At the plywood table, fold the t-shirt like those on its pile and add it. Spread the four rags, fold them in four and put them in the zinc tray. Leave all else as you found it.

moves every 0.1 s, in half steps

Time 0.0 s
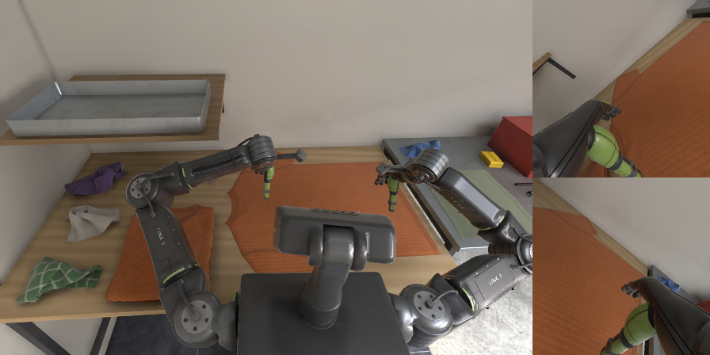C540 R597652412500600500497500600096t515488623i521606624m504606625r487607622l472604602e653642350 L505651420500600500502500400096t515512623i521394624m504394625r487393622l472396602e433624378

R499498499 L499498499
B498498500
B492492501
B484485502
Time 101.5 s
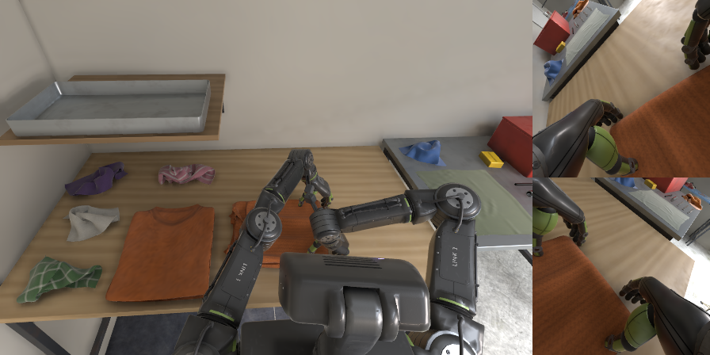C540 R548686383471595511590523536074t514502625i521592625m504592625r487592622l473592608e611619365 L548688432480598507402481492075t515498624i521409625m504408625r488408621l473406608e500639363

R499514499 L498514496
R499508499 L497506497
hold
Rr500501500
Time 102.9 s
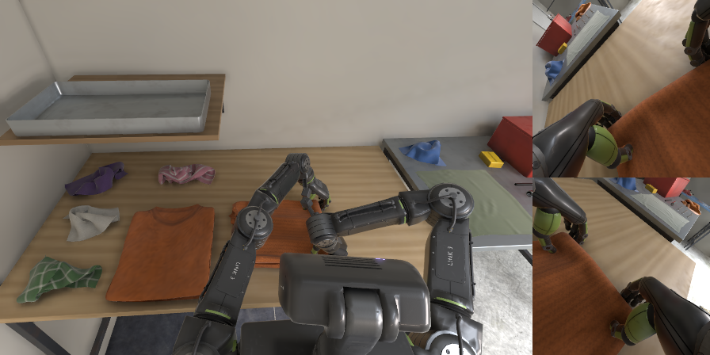C540 R548689383475596511590519538042t516523624i521578626m504582625r488583621l473582610e609620366 L548690431484598507402485492041t516476624i521422626m504418625r488418621l473417610e494640365

R496502499501500496500l499504499 L497502497501500499500t499507501i500499500m500501500r500501500l500499500
R497502497 L497502497501500499500t499512501i500495500m500498501r500496500l500496500
Rm500502500 Lt499512500i500493500m500498500l500496500
Lt500510500i501493500
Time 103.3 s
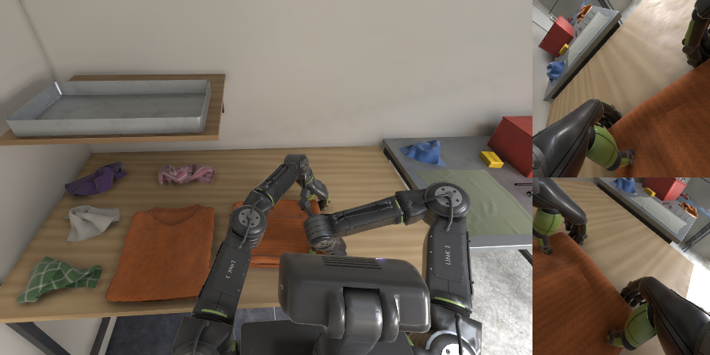C540 R548689383477597512591517538056t515512624i521583626m504582625r488583621l472586609e607619367 L548690431485599508401486492051t515486624i521422625m504418626r488417621l473415609e492640366

Rt500501500i500498500m500499501r500498500l500498500 Lt500505500i501495500m500502500r500501500l500502500
Rt500505500r500494500l500494500 L499502499500500500500m500502500l500502500
R497502497t500509499i500496500m500498500
R496502499t500511499i500495500m500497500r500496500l500496500 Lt500499500i500496500
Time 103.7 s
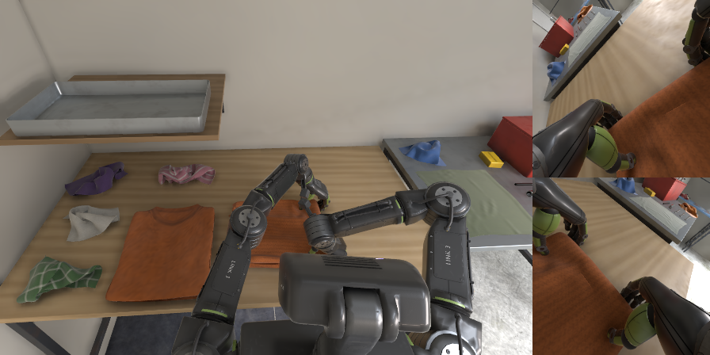C540 R548689383477597512591517538051t515516624i521581626m504582625r488578621l472580609e607619367 L548690432485599508401486492056t515490624i521420625m504419625r488418622l473416610e492640366

Rt500507500r500497500l500497500 Lt500498500i500499500r500506500l500506500
Rt500502500m500497500r500496500l500496500 Lt500493500i500503500m500502500r500507500l500507500
Rt500501500i500498500m500497500r500496500l500496500 L498502496t500492500i500504500
Rt500499500i500499500r500498500l500498500 Lt501487499i500507500m500504500r500503500l500503500
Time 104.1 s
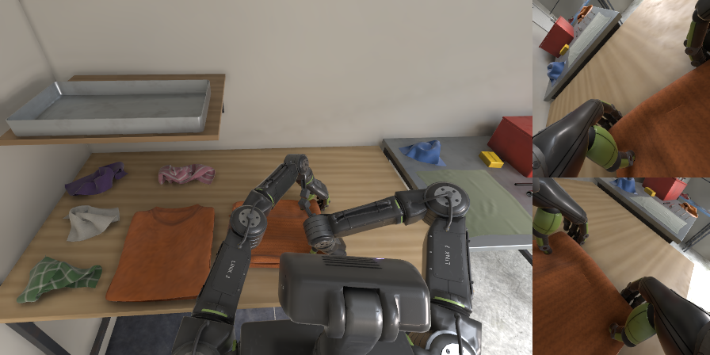C540 R548690383477597512591517538041t515522624i521577626m504578625r488574621l472576609e607620367 L548691431486599508401486492049t515485625i521422625m504421625r488424622l473423610e492640366

R497500497t500497501i500501500m500500501r500502500l500502500 Lt501487498i500508499m500505499r500503500l500503500
Rt500494501r500505500l500505500 L496502499t501492499m500505500r500505500l500504500
Rt500494500i500502500m500502501r500505500l500505500 Lt500498500i500504500m500504500r500506500l500505500
Rt500495500 Lt500501500r500505500l500505500
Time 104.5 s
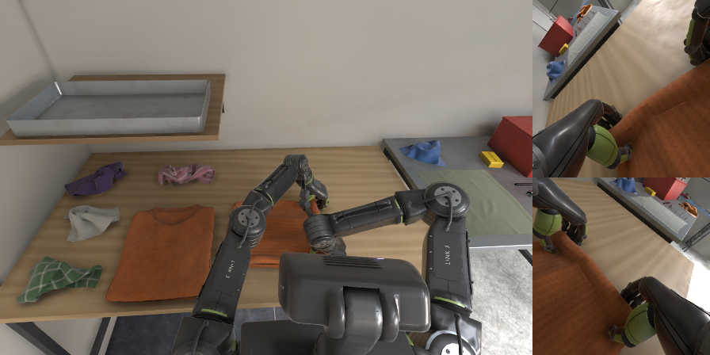C540 R548690383477597512591517538046t515517625i521578626m505577625r488578621l472580609e607620367 L548691431485599508401486492033t516476624i521430624m504426625r488430622l473427610e492640366

Rm499502501 Lm500502500r500504500l500504500
Rt500497500 Lm500502500l500503500
Rt500501500i500498500m499500501r500499500l500498500 Lt500501500
Rt500505499r500494500l500494500 L497500497i500499500m500500501r500499500l500499500
R497502497t500510499i500496500m500498500 Lt499503501i500496501m500497501r500495500l500494500
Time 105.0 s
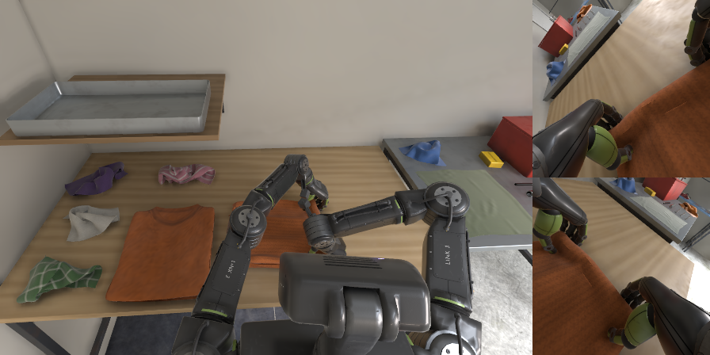C540 R548690383477597512591517538046t515516624i521577626m504577625r488576621l472578609e607619367 L548691431485599508401486492033t516478624i521431625m504429625r488433622l473432610e492640366

Rt500512498i500494499m500497499 Lt499505501i500494501m500495500r500491500l500491500
Rt500508499m500497500r500497500l501497500 Li500493501r500492500l500492500
Rt500503500m500498500r500497500l501497500 Lt500504500i500493500r500495500
Rt500499500r500497500l500497500 Lt500503500i500493500
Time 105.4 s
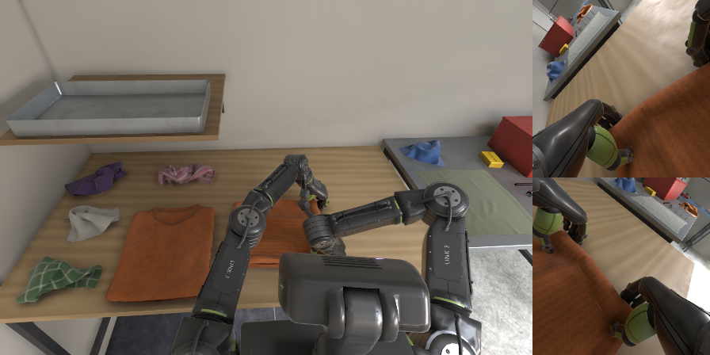C540 R547690383477597512591517538033t515526623i521572625m504574624r488571621l473573609e607620367 L548691431485599508401486492041t515482624i521427625m504424625r488424622l473422610e491640366

Rt500499501m500499501r500497500l500497500 Lt500503500i500493500
Rt500499501i500500501 Lt500500501i500497501m500502500r500502500
Rt500499501r500500501l500499500 Lt500495500i500500501m500501500r500506500l500506500
Rt500497500i500501500r500503500l500503500 L497502497t501490499i500503500m500502500
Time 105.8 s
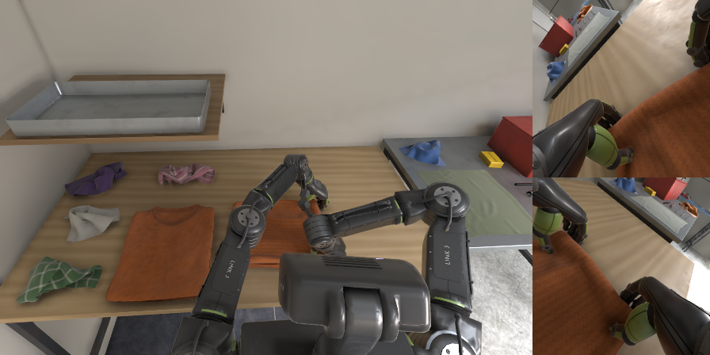C540 R548690383477597512591517538034t515524624i521572626m504573625r488569622l472571609e607620367 L548691431485599508401486492040t515480625i521426625m504425625r488427622l473425610e491640366

Rt500496500i500502500m500501500r500506500l500506500 Lt501487497i500506499m500503499r500504500
Rt500496500 Lt501492498i500505499r500503500l500503500
Rt499497500 Lt500497500i500502500m500502500
Rt499500500i500498500m500499501r500500501l500499500 Lt500500501r500502500
Rt500504500m500500501r500496500l500494500 Lt500499500i500501500l500502500
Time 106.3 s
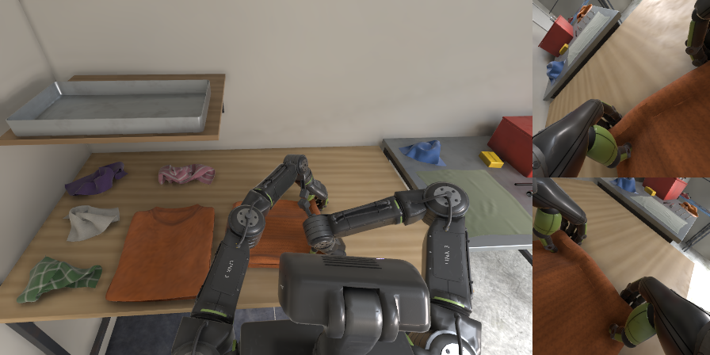C540 R548690383477597512591517538038t515520624i521574626m504573625r488573622l472576609e607620367 L547691431485599508401486492030t515473624i521430625m504428625r488431622l473429610e491640366

Rt500509499i500496499m500499500 Lt500499500m500501500r500502500
R496502499t501511498i500495499m500498499r500496500 Lr500502500l500502500
Rr500497500l500498500 Lt500500501
Rt500509498i500495499m500497500 L497502497t500495499i500503500m500502500
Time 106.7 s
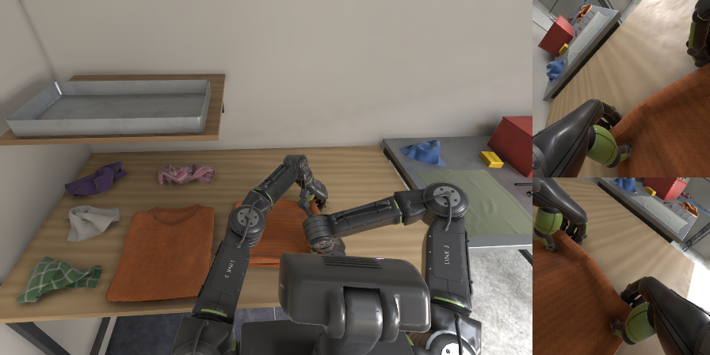C540 R547690383477597512591517538026t516530623i521569625m504571624r488568622l472570609e607620367 L547691431485599508401486492030t515474624i521430625m504428625r488433622l473431610e491640366

Ri500495499r500498500l500498500 Lt500493499i500504500m500503500r500501500
R497500497t501513496i500492498m500495499 L496502499t501486496i500507499m500505499l500501500
Rt501512497i500493499r500498500l500498500 Lt502484496i500508499m500505499r500502500l500502500
Rt501515495i500491498m500495499r500498500l500498500 Lt502480493i500510497m500506498r500502500l500503500
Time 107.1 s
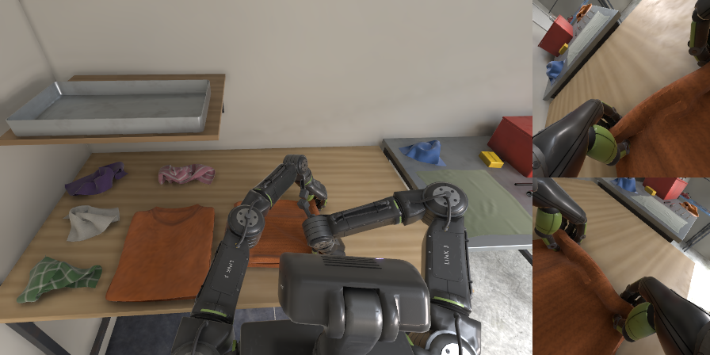C540 R547690383477597512591517538012t517539621i521564624m504567624r488566621l472568609e606620367 L547691431485599508401486492017t516466622i521436624m504433624r488434622l472432610e491640366

R499500499t501512496i500491498m500496500r500497500l500497500 Li500509498m500505499r500503500l500503499
Rt501514494i500489497m500495499r500497500l500497500 L497502497t502484494i500510497m500505499r500503500
R497502500t501514494m500495499r500497500l500497500 Lt502484494m500505499l500502500
R496502499t501517493i499487497m500494499r500497500l500497500 Lt503480492i499512496m500506498r500502500l500502500
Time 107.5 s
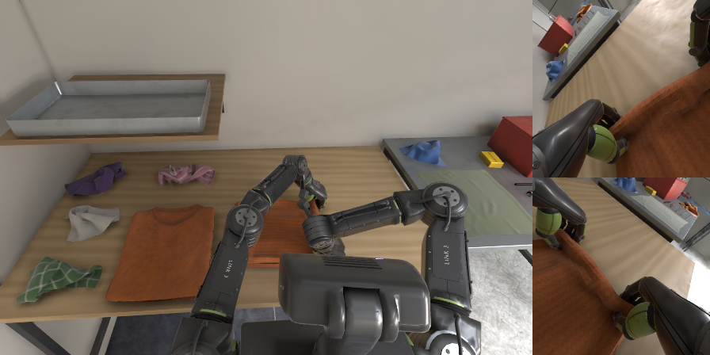C540 R547690383477597512591517538007t517541621i521563624m504563624r488563621l472564609e606620367 L547691431485599508401486492009t515461621i521438624m504437624r488438622l472435609e490640366

Ri499487496r500497500 Lr500502500l500502500
Rt501516493m500495499r500497500l500498500 Lr500502500l500502500
Rt501518492i500486495m500494498r500497500l500498500 Lt503480491i500514496m501506498r500502500
Rr500497500
R496500499t501519491i500485495m500494498l500498500 L499502499t503479491r500502500l500501500
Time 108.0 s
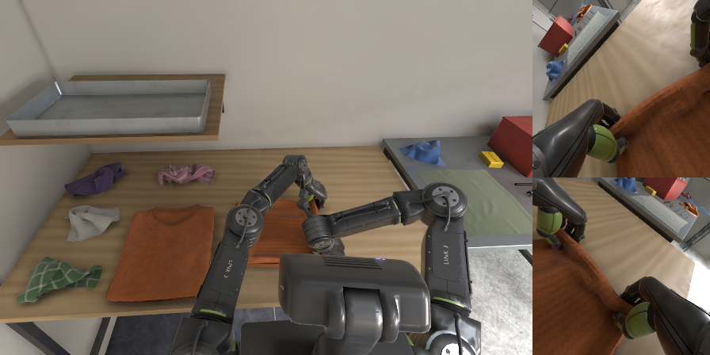C540 R547690383477597512591517538006t518542621i521562625m504561624r488560622l472561609e606620367 L547691431485599508401486492008t515461622i521438624m505438624r488440622l472438609e490640366

Rt501520491i499484495 Li499514495m500507498l500502500
Rm501494498r500498500 L496502499t503478490i499515495
Rt501521491m501493498 Lr500502499
Rt501521490i500483494r500497500l501499500 Lm500507498l500501500
Rt501522490 Lt503478490r500502500
Rm500492497l500499500 Li499515495r500502500
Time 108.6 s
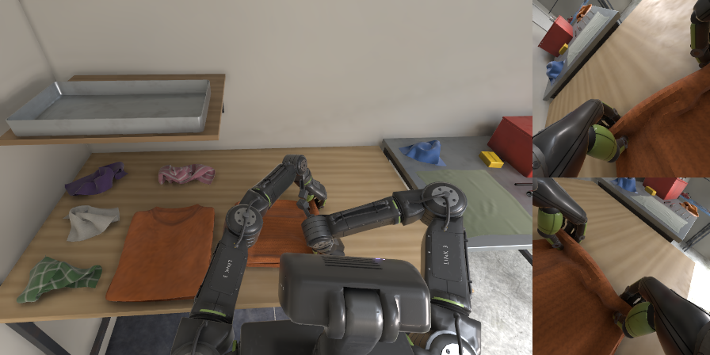C540 R547690383477597512591517538005t518542622i521562625m504561625r487558622l473559609e606620367 L547691431485599508401486492007t515460622i521439625m504439625r487441622l472441609e489640366

Rl500499500 Lt503477490i499516495m500507497l500501500
Ri499482494r500497499l500499500
Li499516494m500508497r500502499
Rt501523489l500499500 Lt503476489r500503499l500501500
Rm501492497 Li499517494
Ri498482493 Lm501508497
hold
R496498499r500497499 L497500500l500501500
R494486498 L496488499501500496500t503475489m500508497
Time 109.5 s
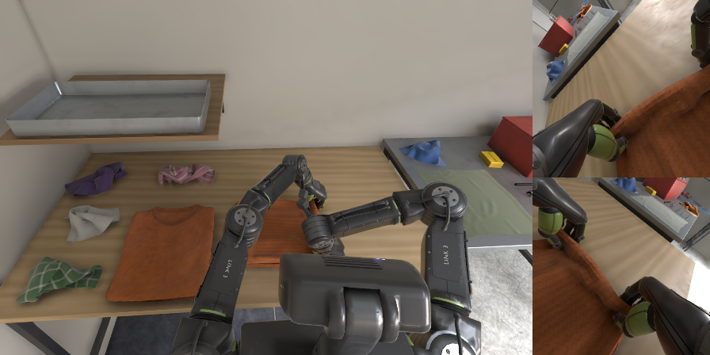C540 R546690383477596512591517538005t518542622i520562626m504560625r487557622l472557609e606620367 L547691431485599507401486492006t515461622i522439625m504439625r487443622l472442609e490640366

R494472498500496497500 L493472499500500492500
R493454496500492497500t500520491i500484494m500493497 L489450498499498489500m500509497r500503500
R491440495501490496500t499512495i500488496m500495498e495450479 L487436497499498486500i498517494l500501500
R491434495502490494500t499508497i500490497m500497499e490436472 L484430494499498483500t503474488
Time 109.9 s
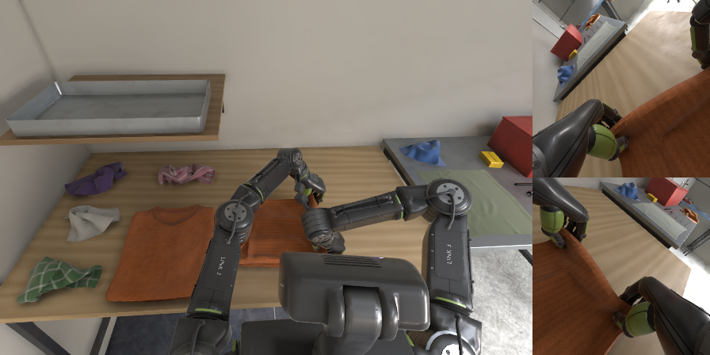C540 R545682383478597511589516542005t518541623i521562626m504560625r487556622l472557609e605614365 L545682431493599507401493492006t515460623i522440626m504440625r487443622l472443609e483636367

R488432495501490493500e490444472 L483430493499498483500i498518493m501509496r501503499
R488434495500490494500e490444469 L481432494499498483500l500501500
R491434495500490494500e488444465 L483432495499498486500
R491434495501488493500e488442460 L483432493499498486500m500510496
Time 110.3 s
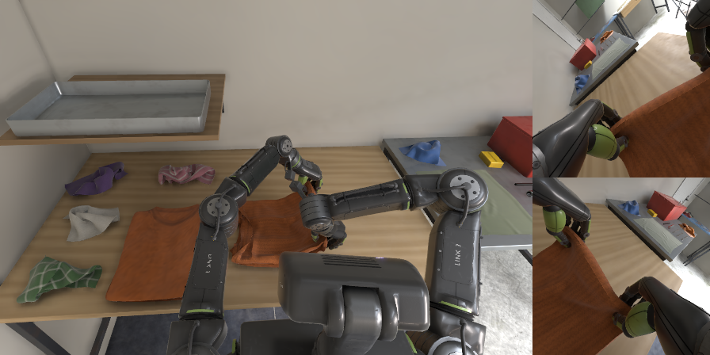C540 R543668382481598510586511549006t518540623i521561625m504560625r487556622l472557609e603601358 L542667430504600506401505490006t515460623i521439626m504440625r487444622l472445609e475630366

R490434494502488494500e488452462 L481434491499498486500
R488434492504488493500e490464469 L478434491499496486500
R488436492504488493500e487462467 L477434493499496486500r500503499
R488436492504488493500e485458460 L475436492499496486500i499519493
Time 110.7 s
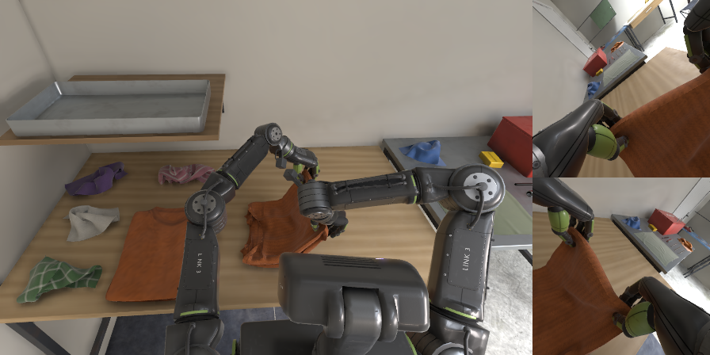C540 R541654380486598510582506557006t518540623i521561625m504560625r487556622l472557609e600591350 L538654429514599506402515488005t515460623i521439626m504440626r487444622l472445609e468626365

R487434491504488493500e488464465 L473436492499494486500
R487436491505488491500 L473436492499494486500
R488436492505486491500 L473436492499494486500t504473488
R491438492505486491500 L472438489499494486500t504473487
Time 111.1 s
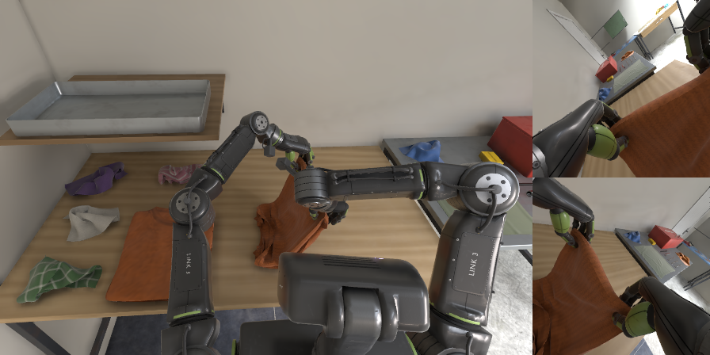C540 R539640379491599512576499565006t518540623i521561625m504560625r487556622l472557609e598585344 L533640427524597506405525484005t515460623i521440626m504440626r487445622l472445609e461622363

R490436491505486491500 L471438488499494486500l500501500
R490438491506486490500 L471438488501492484500i499520492r500503499
R490438491508486488500 L469438486501492484500
R492440491508488488500 L468440488502492486500
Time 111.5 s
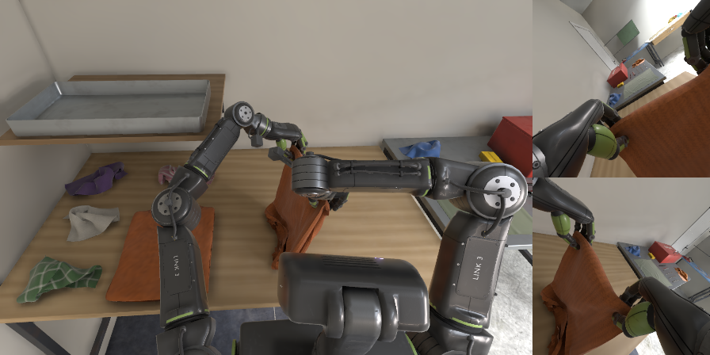C540 R537627377497599516569491572006t518540623i521561625m504560625r487556622l472557609e596582339 L527627425534594508409535479005t515460623i522439626m504440626r487445622l472446609e453620360

R492440491509488490500 L467440486502492486500
R494440492511486488500e490482472 L468442485503490487500
R492442491511484488500e491482471 L466442484505490486500
R492442491511484488500 L465442482505488486500
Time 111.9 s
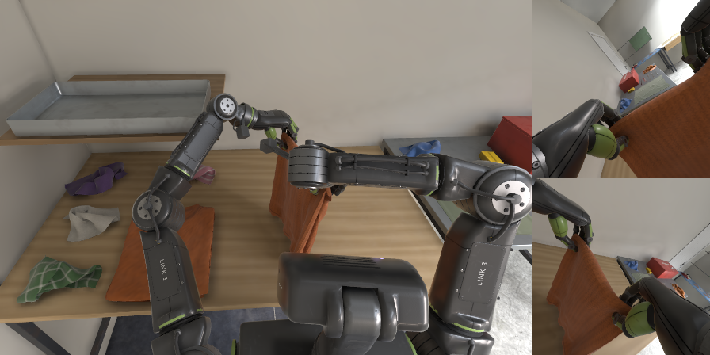C540 R535615376504597522560480578006t518540623i521561625m504560625r487556622l472557609e594578334 L520615423543589513414545474005t515460623i522439626m504440626r487445622l472446609e445618356

R494444492513484488500 L462444482506488487500
R495450493515484486500 L460448478506486487500
R496454496515482489500 L459454477505484486500
R496456496515480489500 L457456476506484487500e447496461
